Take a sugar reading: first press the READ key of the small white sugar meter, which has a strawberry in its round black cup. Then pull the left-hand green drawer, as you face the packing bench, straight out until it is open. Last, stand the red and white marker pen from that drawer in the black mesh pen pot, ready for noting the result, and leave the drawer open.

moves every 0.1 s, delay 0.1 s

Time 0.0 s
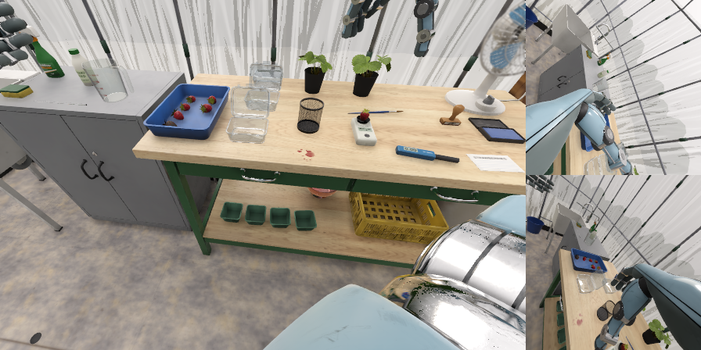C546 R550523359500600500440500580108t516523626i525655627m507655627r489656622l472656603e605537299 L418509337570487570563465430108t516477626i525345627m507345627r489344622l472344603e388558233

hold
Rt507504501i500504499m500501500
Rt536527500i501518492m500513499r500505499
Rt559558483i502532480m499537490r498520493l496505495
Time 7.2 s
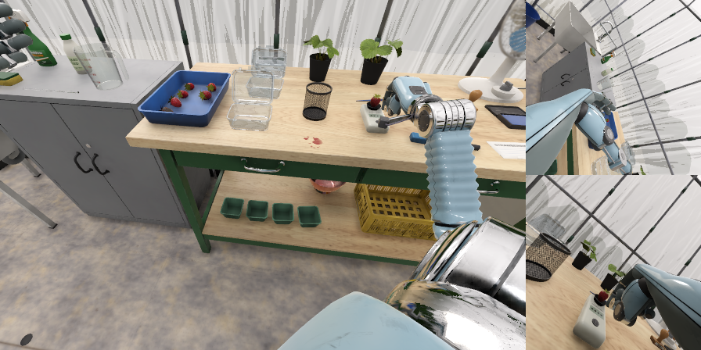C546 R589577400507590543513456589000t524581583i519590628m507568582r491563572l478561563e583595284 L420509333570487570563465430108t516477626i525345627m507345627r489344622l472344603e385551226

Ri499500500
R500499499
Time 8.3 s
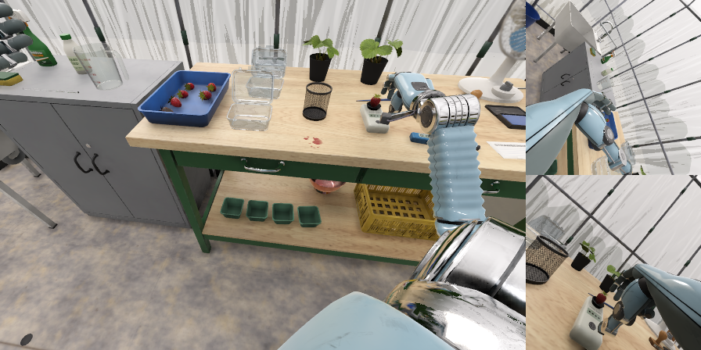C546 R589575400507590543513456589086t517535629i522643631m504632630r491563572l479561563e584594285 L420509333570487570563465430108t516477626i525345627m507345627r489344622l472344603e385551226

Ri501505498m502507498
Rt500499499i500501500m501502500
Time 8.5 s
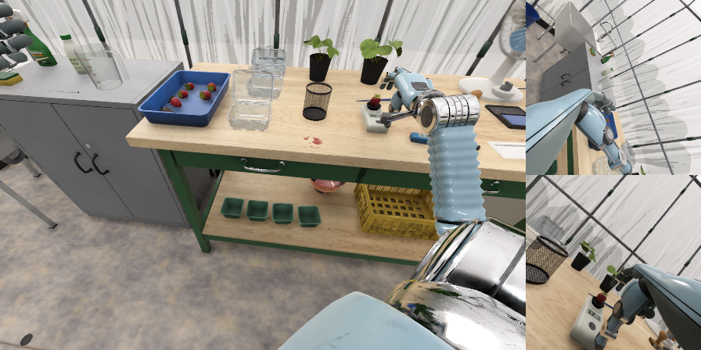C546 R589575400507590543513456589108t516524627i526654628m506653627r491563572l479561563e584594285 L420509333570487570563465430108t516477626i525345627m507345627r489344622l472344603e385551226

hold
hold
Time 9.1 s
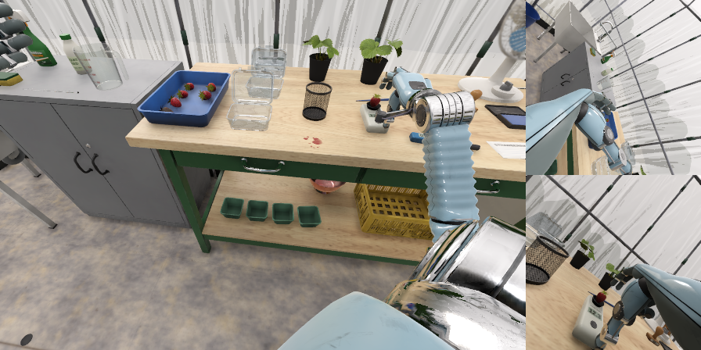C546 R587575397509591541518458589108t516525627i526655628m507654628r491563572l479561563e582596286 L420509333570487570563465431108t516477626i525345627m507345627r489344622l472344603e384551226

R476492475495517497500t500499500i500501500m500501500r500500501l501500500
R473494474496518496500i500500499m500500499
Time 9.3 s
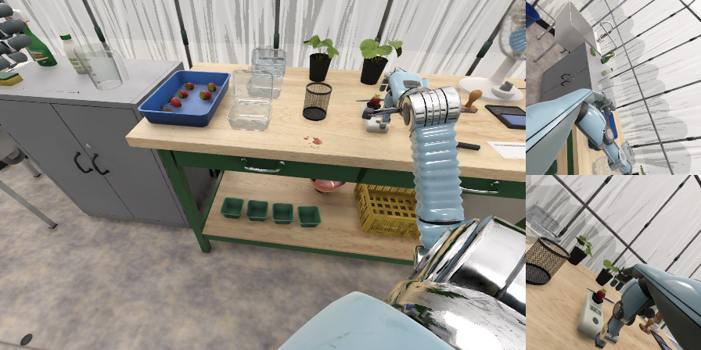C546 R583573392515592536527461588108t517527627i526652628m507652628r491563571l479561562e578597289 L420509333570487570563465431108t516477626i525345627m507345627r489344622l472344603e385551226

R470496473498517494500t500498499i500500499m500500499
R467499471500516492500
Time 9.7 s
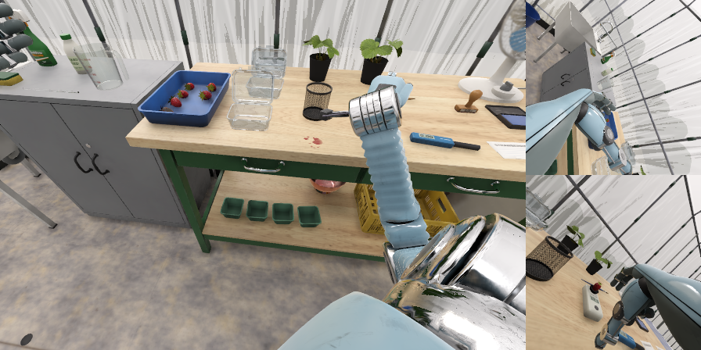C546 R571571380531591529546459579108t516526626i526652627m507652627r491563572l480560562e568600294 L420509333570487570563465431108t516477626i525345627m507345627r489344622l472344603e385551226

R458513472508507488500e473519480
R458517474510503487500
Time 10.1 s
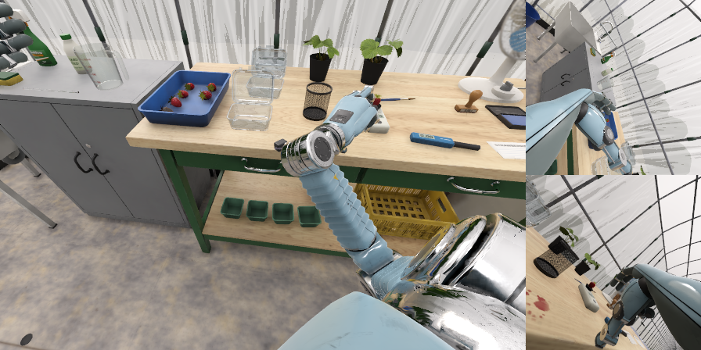C546 R554576369551579535546441566108t517526626i526652627m507652627r491563572l480560562e558608287 L420509333570487570563465431108t516477626i525345627m507345627r489344622l472344603e385551226

R463527483513493491500e508505473
R465529486513491492500e509502477
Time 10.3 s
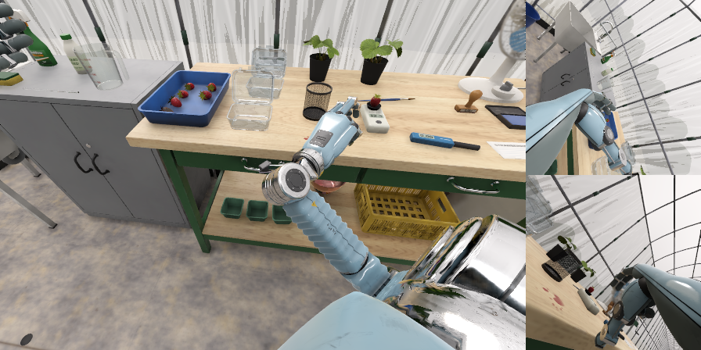C546 R548579366555572542541433562108t517526626i526652627m507652627r491563572l480560562e559610279 L420509333570487570563465430108t516477626i525345627m507345627r489344622l472344603e385551226

R467531488513489494500e510500481
R468532490512487496500e509499487
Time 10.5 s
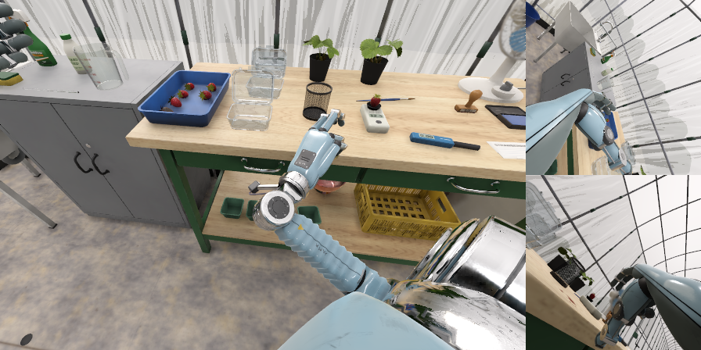C546 R538586362557561555530422555108t517526626i526652627m507652627r491563572l480560562e561610274 L420509333570487570563465430108t516477626i525345627m507345627r489344622l472344603e385551226

R469534492511486497500e507499493
R469535494511485497500
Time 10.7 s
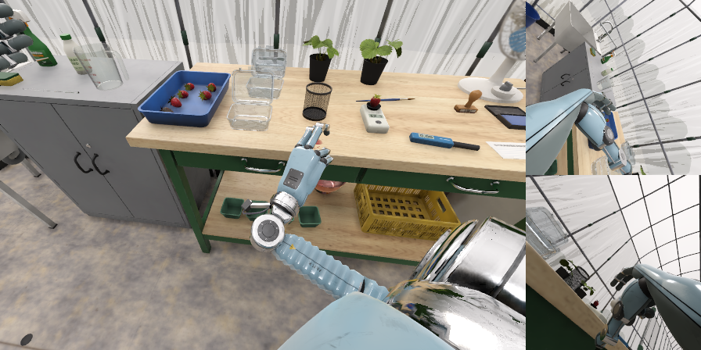C546 R531592360554553566523416549108t517526626i526652627m507652627r491563572l480560562e562610272 L420509333570487570563465430108t516477626i525345627m507345627r489344622l472344603e385551226

R469537495511484498500
R469539496510484500500
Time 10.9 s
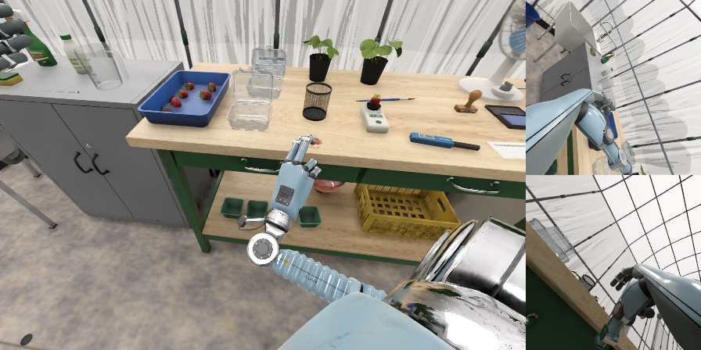C546 R524599359547545576516411543108t517526626i526652627m507652627r491563572l480560562e563610271 L420509333570487570563465431108t516477626i525345627m507345627r489344622l472344603e385551226

R469541498509484501500
R469542500507485501500
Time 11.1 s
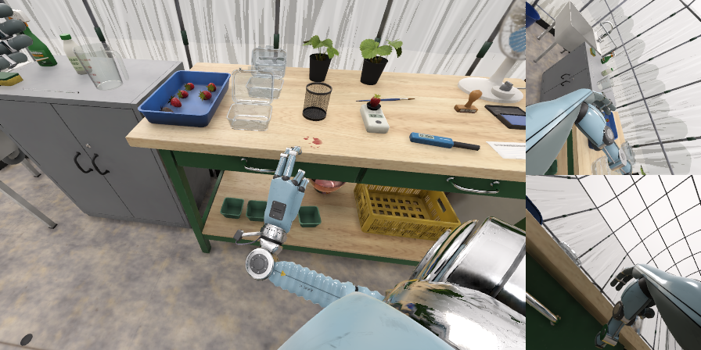C546 R517607359538538584510408537108t517526626i526652627m507652627r491563572l480560562e562610272 L420509333570487570563465431108t516477626i525345627m507345627r489344622l472344603e385551226

R471541501506486501500
R473538501504487501500
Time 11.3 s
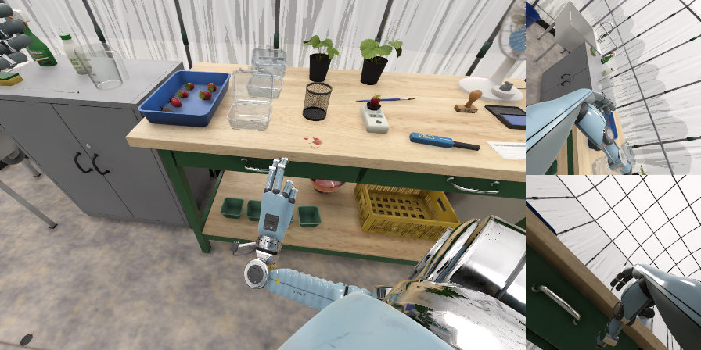C546 R509617359528533590507405532108t517526626i526652627m507652627r491563572l480560562e558611275 L420509333570487570563465431108t516477626i525345627m507345627r489344622l472344603e385551226

R479530501502490501500
R486520501501494501500
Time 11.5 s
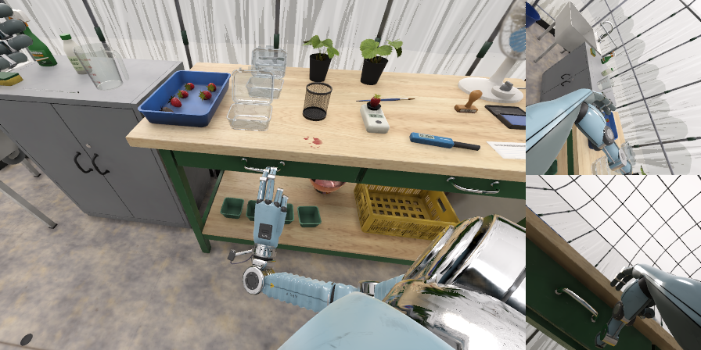C546 R503625359518528594504404528108t517526626i526652627m507652627r491563572l480560562e552612278 L420509333570487570563465431108t516477626i525345627m507345627r489344622l472344603e385551226

R493510501
R498503500499499500500
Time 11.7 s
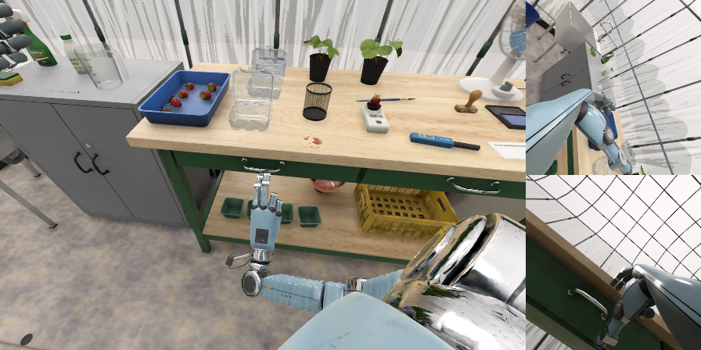C546 R499629360514527595504404527108t517526626i526652627m507652627r491563572l480560562e548612279 L420509333570487570563465431108t516477626i525345627m507345627r489344622l472344603e385551226

hold
R501500500
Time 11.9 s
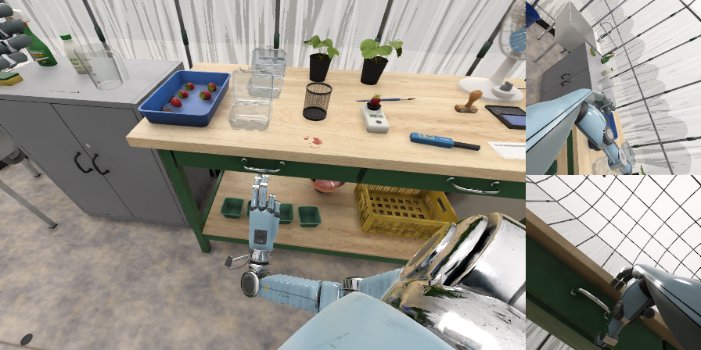C546 R499630360513527595504404527108t517526626i526652627m507652627r491563572l480560562e547612279 L420509333570487570563465431108t516477626i525345627m507345627r489344622l472344603e385551226

hold
hold
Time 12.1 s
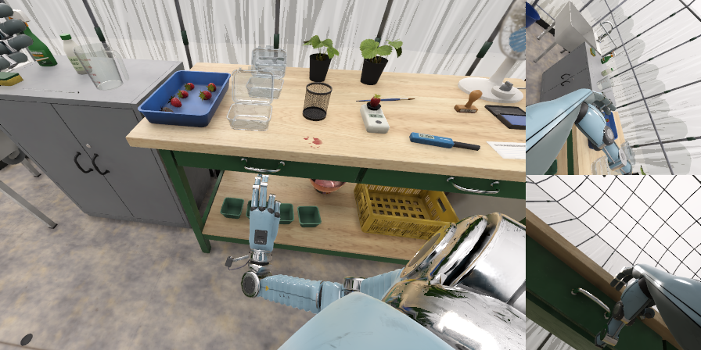C546 R499630360513528595503404527108t517526626i526652627m507652627r491563572l480560562e547612279 L420509333570487570563465430108t516477626i525345627m507345627r489344622l472344603e385551226

hold
R501499509t500505502i500488500m500488500 L501505501499502504500t500492501i500512500m500512500r500512500l500506503
R502499519t500510502 L503511503498503508500t500490502l500509503
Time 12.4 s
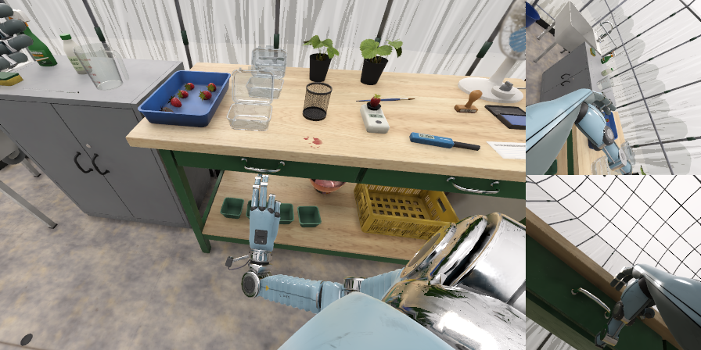C546 R499630360513528595503404528108t517526626i526652627m507652627r491563572l480560562e547612279 L420509333570487570563465430108t516477626i525345627m507345627r489344622l472344603e385551226

R502499526t500511500i500488500m500488500 L504516505497505511500t500489500i500512500m500512500r500512500l500511502
R502498528t500513500i500488500m500488500 L506519506497506514500t500493500i500505500r500505500l500505500
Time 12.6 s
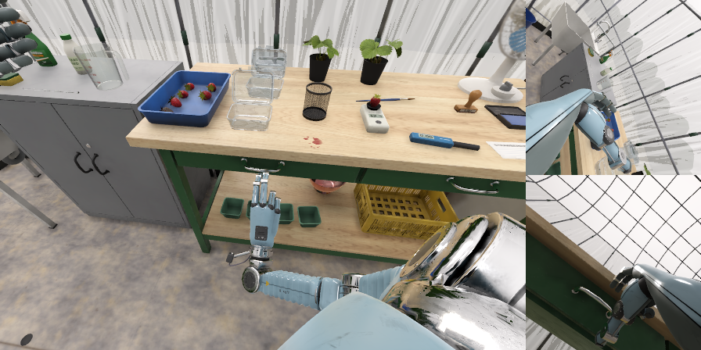C546 R499630364513528595503404527096t517530628i525643627m507643627r491563572l480560562e547612282 L421511334572492568563468429100t516471627i525355627m506354627r489354622l472351607e384551225

R503498527i500488500m500488500 L506520506497507516500t500496499i500505500m500505500r500505500l500504499
R503500525500501500500i500488500m500488500 L506520506497507517500i500504500m500504500r500504500l500503499
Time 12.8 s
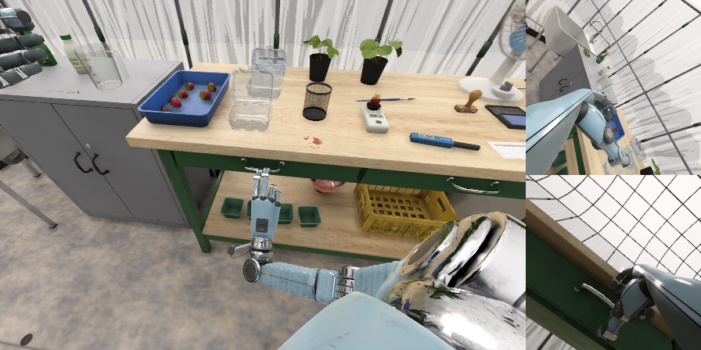C546 R500630370513527595503404527083t516537629i525637627m507637627r491563572l480560562e545611285 L423516335576501565563473427090t516465627i525359627m506359627r489358622l472356607e384551224

R502502522t500505498i500488500m500488500 L507520506497507517500
R502503518t500506499i500488500m500488500 L507520507496507516500t500497499l500501500
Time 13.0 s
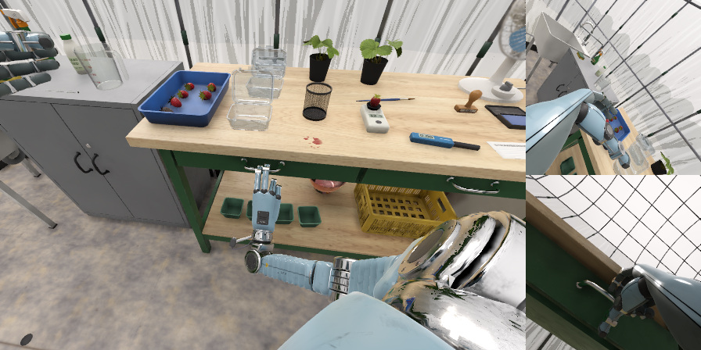C546 R500630376513527595503404527070t516542628i525628627m507628627r491563572l480560562e543610289 L424521336579513561562479424088t516466628i525361627m506361627r489361622l472358606e384550224

R502507512t500511500i500502500m500501500 L506520507497508516500t500498500
R501508507t500512500 L507520506497508516500t500499500
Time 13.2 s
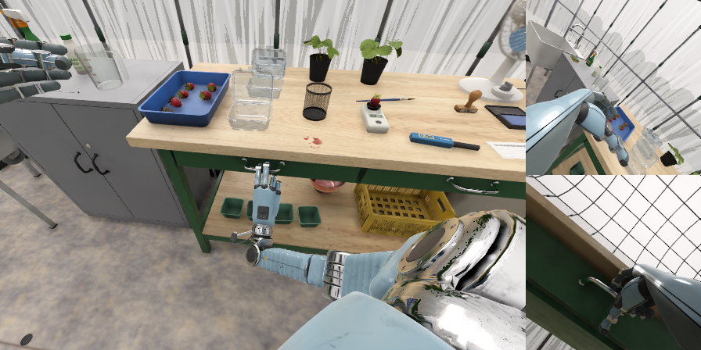C546 R501630379513527595504404527064t516544628i526623627m507624627r491563572l480560562e540609291 L425525337579521557560484422086t516464627i525362627m506362627r489362622l472359606e384549224

R500504503t500512499m500507500 L507520505497508516500t500497500i500503500m500502500
Rt500512499 L507520505498508516500t500496500i500501500m500501500
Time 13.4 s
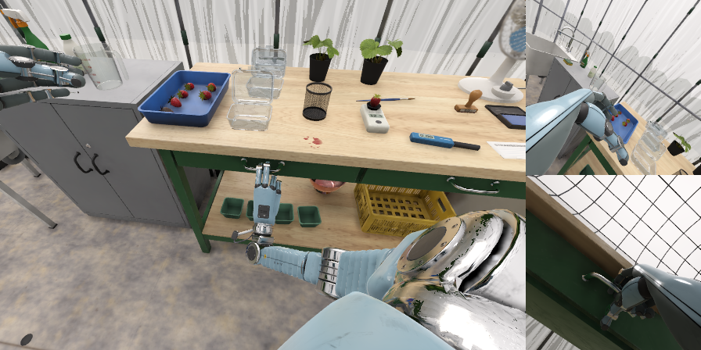C546 R501632382513527595504404527056t517553628i526625627m507625627r491563572l480560562e537609292 L427531339579535550556490418084t516463627i525363627m506363627r489362622l472359606e383548224

Rt500501500i500496500m500496500r499500499 L507520506498508516500t500496501i500503501m500501500
Rt500506500i499489500m500489499r499500497l500500498 L507521506498508516500t500499500i500498500m500499500
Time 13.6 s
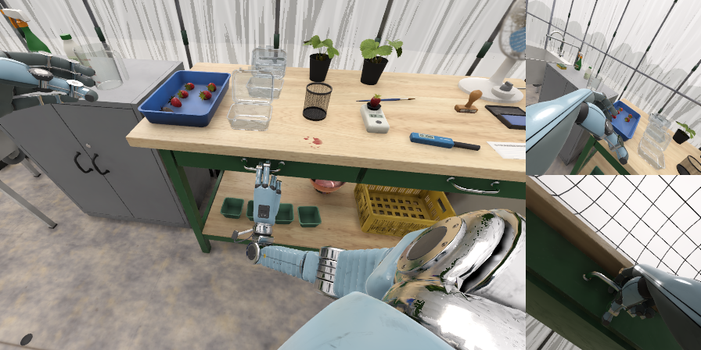C546 R501633382513527595504404527050t517560627i526627627m507627627r491563572l480560562e537609293 L429536340577546544552496415080t516461627i525364627m506364627r489362622l472359606e383547225

Rt500503499i500490500m500490500r499500500l501500500 L507521505498509516500
R500500499t500504499i500499500m500499500r500499500l501500500 L507521505498509516500
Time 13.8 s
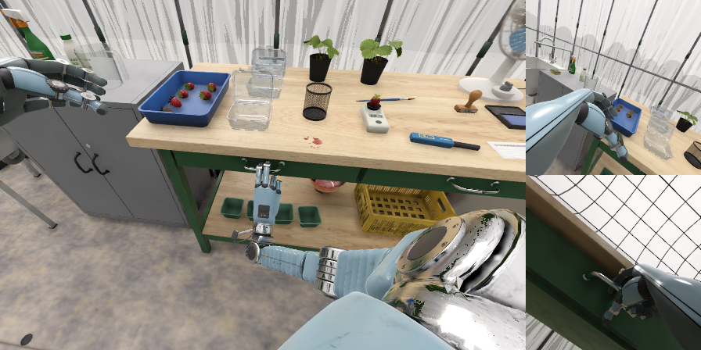C546 R501633382513527595504404527045t517561627i525623627m507622627r490563571l479561562e537609293 L430542341573556539546500411078t516459628i525365628m506364627r489362622l472359606e384546226

R499500493499500500500t500514498i500494500m500494500r500500498l501500498 L507522505499509516500
R498500486498500500500t500503500i500498500m500498500r500501500l501500500 L507523505499509515500
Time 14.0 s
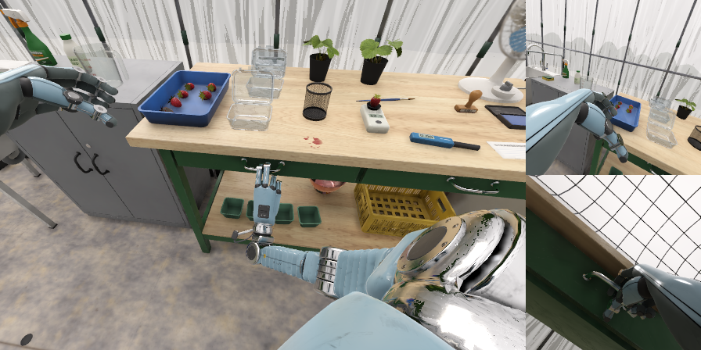C546 R501633382514528595504404527037t517565627i525618627m507617627r490563571l479560562e537609293 L431547342569565533540504408080t516460627i525363627m506363627r489362622l472359606e384545227

R498500479498499499500t500508499i500491499m500492499r500500498l501500498 L507523504499509515500
R497500468497497497500t500493500i500493499m500496499r500500502l501500502 L507523503499509516500
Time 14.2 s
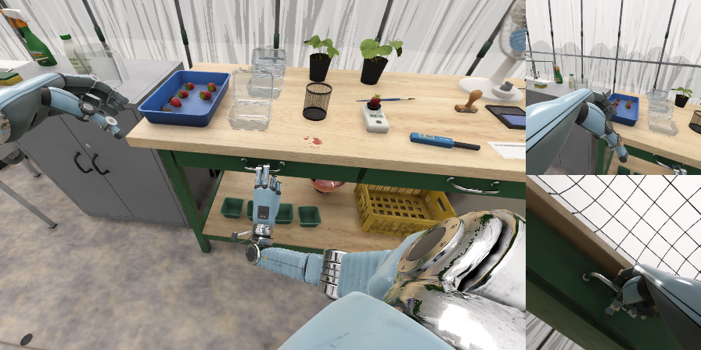C546 R501633380514530595504404529029t517572626i526619628m507617628r491563570l479561561e539609291 L432553343563573528532508406080t516459627i525363627m506363627r489362622l472359606e384545228

R496499456496496495500i500491499m500494499 L507523503499509516500
R495499448494494493500 L507523503499509515500
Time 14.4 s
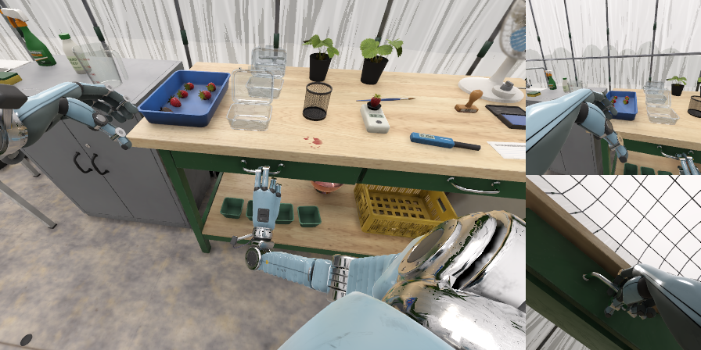C546 R501632376513533594502406533030t517572626i526619628m507617628r491563570l479560561e545610287 L434558343555580523524511404080t516459627i525363627m506363627r489362622l472359606e385545230

R496499446493492492500i499490498m500494499 L507525502499509515500
R496499447492491490500i499489498 L507526503500510515500
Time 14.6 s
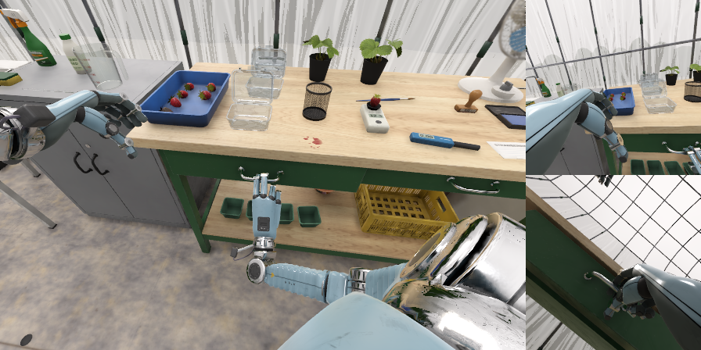C546 R500632369512536592498407537033t517567626i526618628m507616628r491563572l479560562e553611281 L435563344549585519518512402080t516459627i525363627m506363627r489362622l472359606e385545232

R496499447492490488500i499488498 L506527504500510515500
R497499448492488488500i499488498m499498499 L506527503500510515500
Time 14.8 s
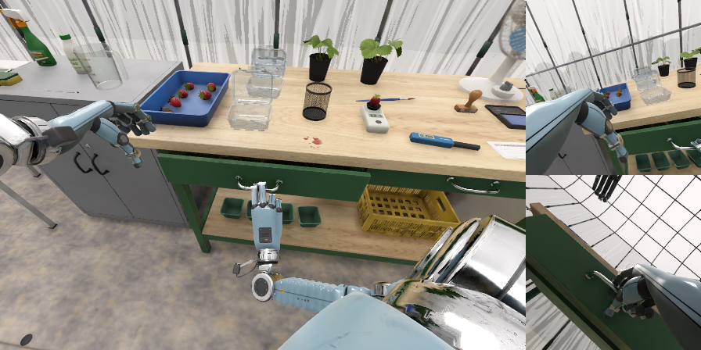C546 R499632356509544589488411545032t517567626i526618628m507612627r491563572l479560563e562610275 L436570345538591515507513401080t516459627i525363627m506363627r489362622l472359606e386545234

R497500452495488489500i499487498 L507528502500510515500
R497501457499488490500i499487498 L506530502500510514500
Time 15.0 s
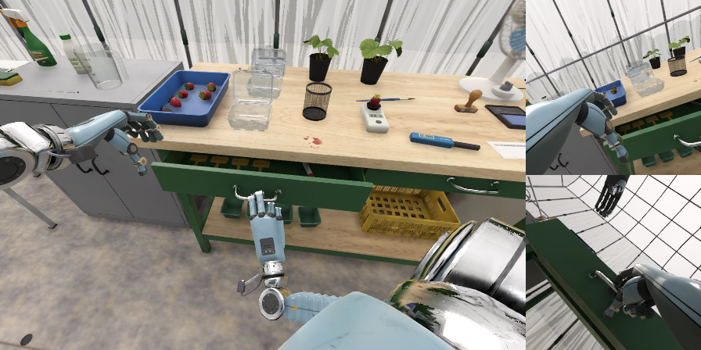C546 R498631346506550587478416550031t517567626i526618628m507611627r491563572l479560563e570607269 L437577346528595512497513401080t516459627i525363627m506363627r489362622l472359606e387546236

R497501466501490492500i499487498m500502501 L505530503499510514500
R498502475501492494500i500487498 L505528502499509513500
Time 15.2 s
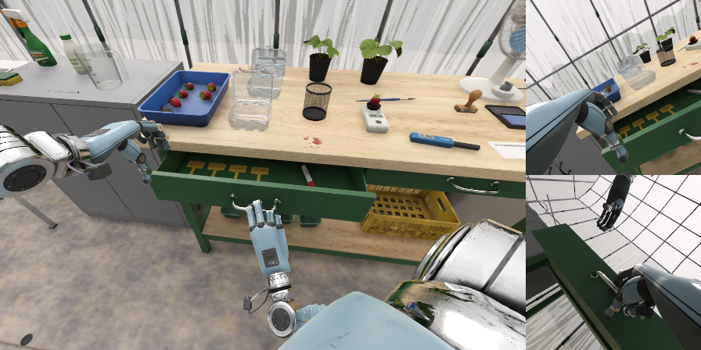C546 R498631338503551586468419549030t517567626i525616627m506610626r491563572l479560563e576605266 L438584347518598510488512402080t516459627i525363627m506363627r489362622l472359606e388547238

R499503485i500488498m501503501 L504521501500507510500
Ri500488498 L502514501501505507500
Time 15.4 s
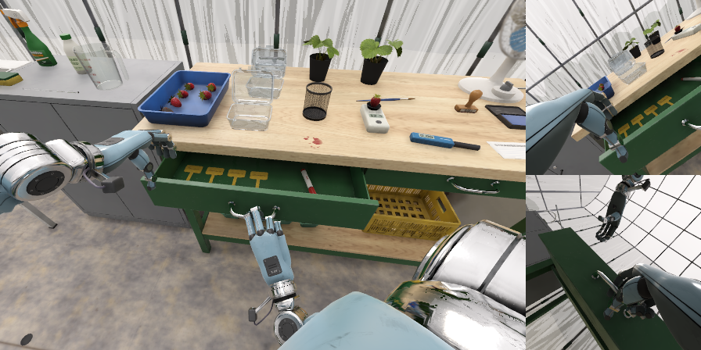C546 R497630334501551586463420547030t517567626i525614627m506612627r491563572l479560563e578604265 L439590347508599508480510403080t516459627i525363627m506363627r489362622l472359606e389547241

Rm500501500 L501507500
L501501499500501501500
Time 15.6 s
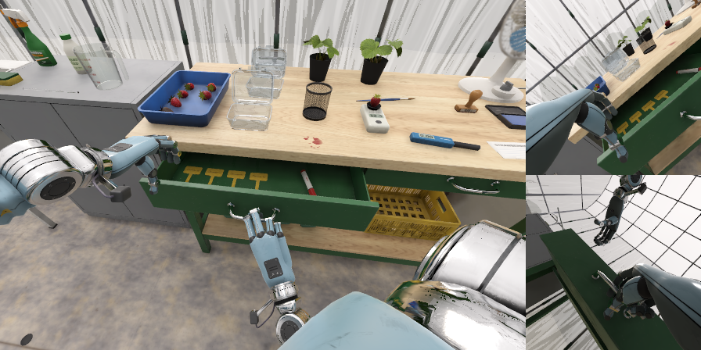C546 R497630333501550586463420547030t517567626i526614627m507613627r491563572l479560563e579603265 L439594347503600509475509404080t516459627i525363627m506363627r489362622l472359606e390548242

hold
L500499499
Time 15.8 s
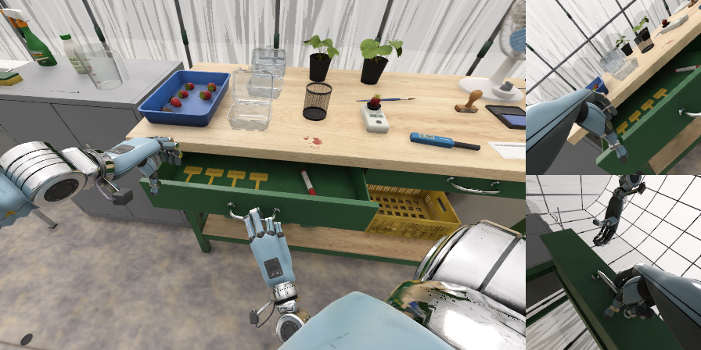C546 R498630333501550586463420547030t517567626i526614627m507613627r491563572l479560563e579603265 L439594347502600509474509404080t516459627i525363627m506363627r489362622l472359606e390548242

hold
Ri499488499
hold
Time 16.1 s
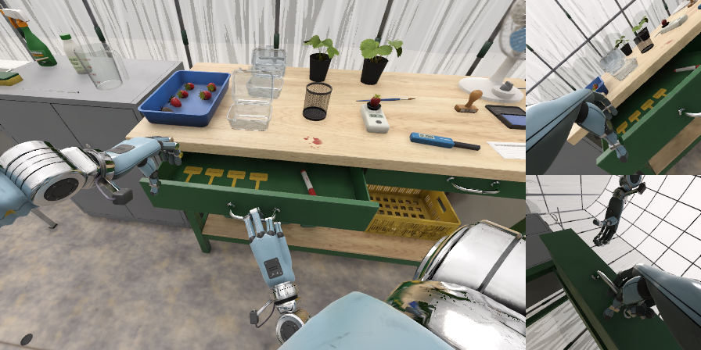C546 R497630333501550586463420547030t517567626i525613627m507613627r491563572l479560563e579603265 L439594347502600508474509404080t516459627i525363627m506363627r489362622l472359606e390548242

L500499499
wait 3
R499505493 L500500499
Re498495500 Le502497499
Re496491500 Le504494498
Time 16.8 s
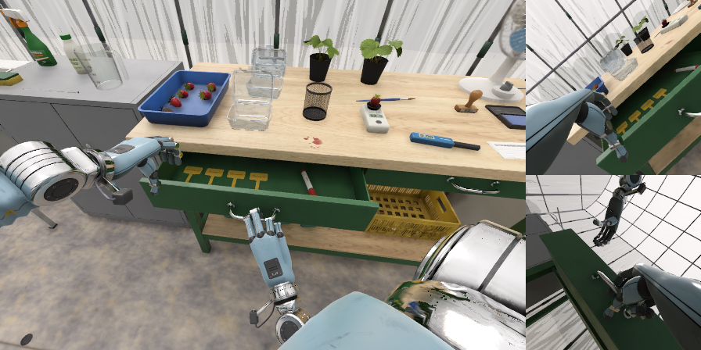C546 R497631333501550586463420547030t517567626i525613627m507613627r491563572l479560563e579604265 L439595347502600508474509404080t516459627i525363627m506363627r489362622l472359606e390548242

Re495489499 L500500499e505493498
Re494489499 Le505494498
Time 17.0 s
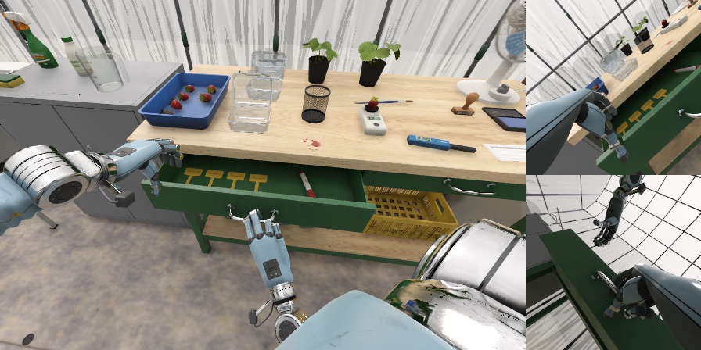C546 R497634334501550587463420547030t517567626i525613627m507613627r491563572l479560563e577605267 L438598348502600508474509404080t516459627i525363627m506363627r489362622l472359606e390550242

R499506494500498498500e493488498 Le506492498
Ri500489498e492487498 Le506491499
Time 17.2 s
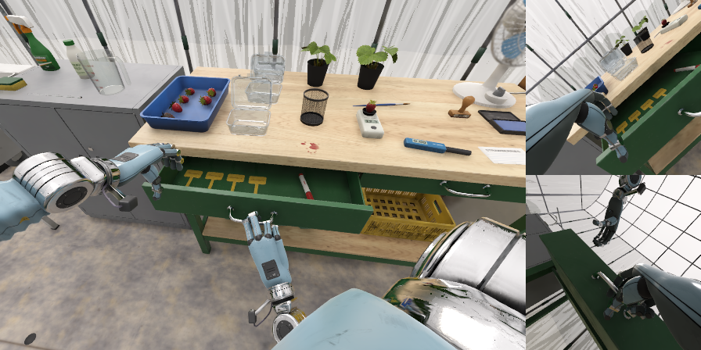C546 R496637335501550587463420547030t517567626i525613627m507613627r491563572l479560563e575606267 L438601349502600508474509404080t516459627i525363627m506363627r489362622l472359606e391552243

Re491486498 Le506491498
R499505493e490486498 Le507490498
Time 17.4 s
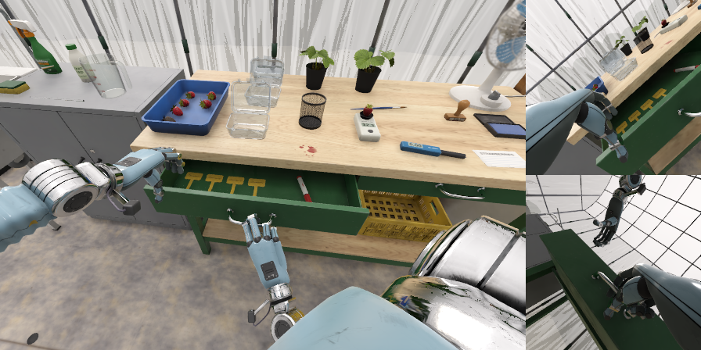C546 R495641336500550587463420546030t517567626i525613627m507613627r491563572l479560563e572608268 L437606350502600508474509404080t516459627i525363627m506363627r489362622l472359606e391554244

Ri500490499e489485498 Le507490499
R499505493e488485498 Le507490499
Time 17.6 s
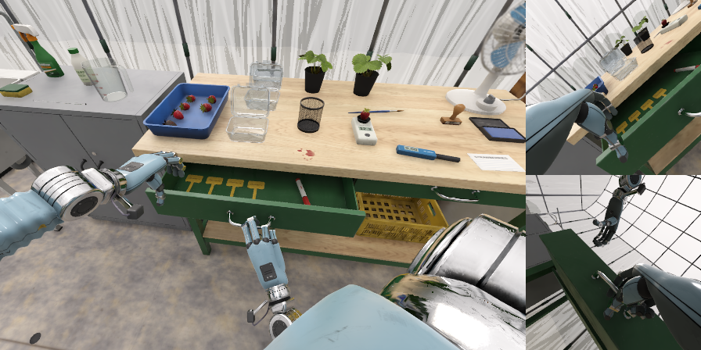C546 R495645337500550587463420546030t517567626i525613627m507613627r491563572l479560563e569608269 L437609351502600508474509404080t516459627i525363627m506363627r489362622l472359606e392555244

Re487485498 L500500499e507490499
Re488487498 Le506491499
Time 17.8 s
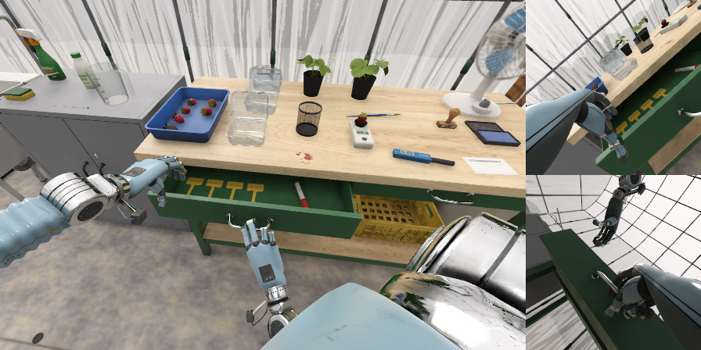C546 R494649338500550587463420546030t517567626i526613627m507613627r491563572l479560563e566609270 L436614352502600508474509404080t516459627i525363627m506363627r489362622l472359606e393558245

Re489489499 L500499499e505492500
R499504493e491491499 Le504494500
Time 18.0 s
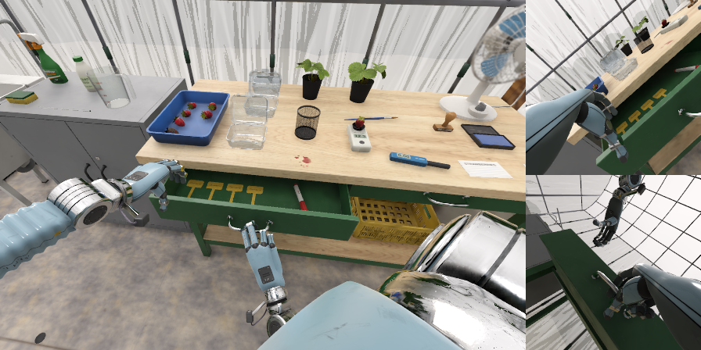C546 R493654339500550587463420546030t517567626i526613627m507613627r491563572l479560563e562611271 L435619352502600508474509404080t516459627i525363627m506363627r489362622l472359606e394560245

Ri500490498e493493498 Le503495500
L500499499
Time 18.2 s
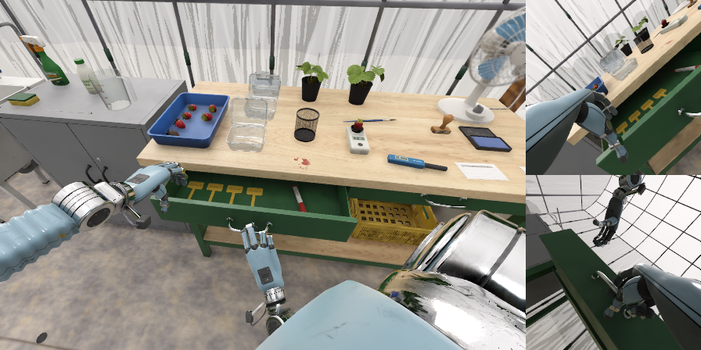C546 R493657339500550587463420546030t517567626i526613627m507613627r491563572l479560563e560612271 L435621353502600508474509404080t516459627i525363627m506363627r489362622l472359606e394561246

Ri500491498
hold
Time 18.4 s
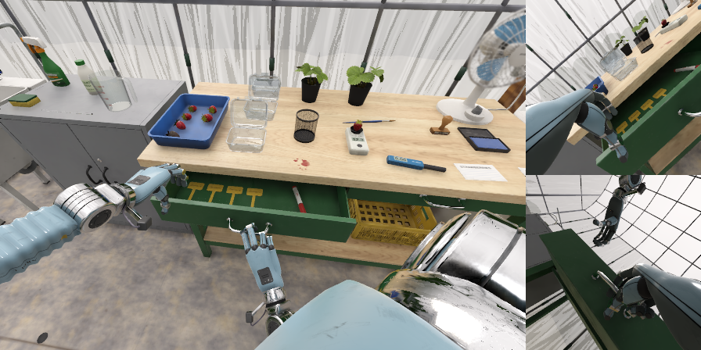C546 R493658339500550587463420547030t517567626i526613627m507613627r491563572l479560563e559611271 L435622353502600508474509404080t516459627i525363627m506363627r489362622l472359606e395561246

hold
R499496494t499495501i500493499m500502500 L499502500
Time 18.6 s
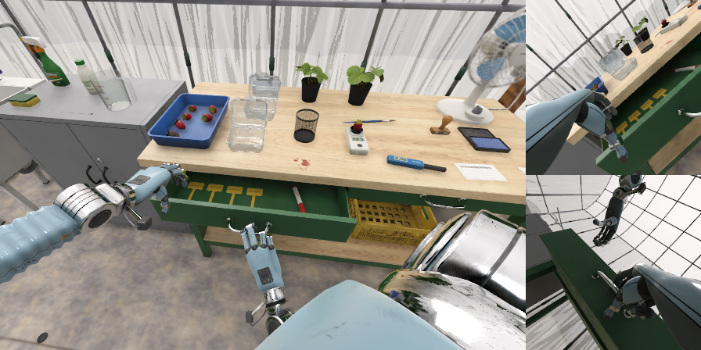C546 R493658339501550587463420547030t517567626i526614627m507613627r491563572l479560563e559611271 L435622353502600508474509404080t516459627i525363627m506363627r489362622l472359606e395561246

R499489494t499489501i500501500m500509500 L500507501e503498504
R499482494i500504500 L501514502e504498506
